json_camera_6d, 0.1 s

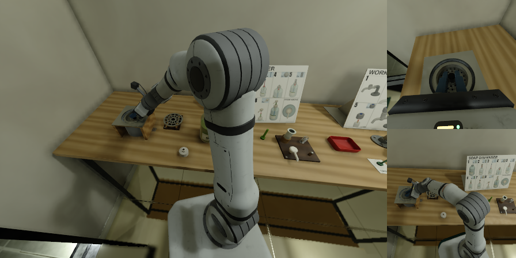R -299 -73 644, -77 32 56, 19 -71 67, 16. Camera 524, 0 -68 -73
{"arm": {"position": [-0.299, -0.073, 0.644], "rotation": [-0.616, -0.621, -0.486, 0.187, -0.714, 0.675], "gripper": 0.016}}

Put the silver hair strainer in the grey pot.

{"arm": {"position": [-0.298, -0.069, 0.648], "rotation": [-0.582, -0.630, -0.514, 0.178, -0.716, 0.675], "gripper": 0.009}}
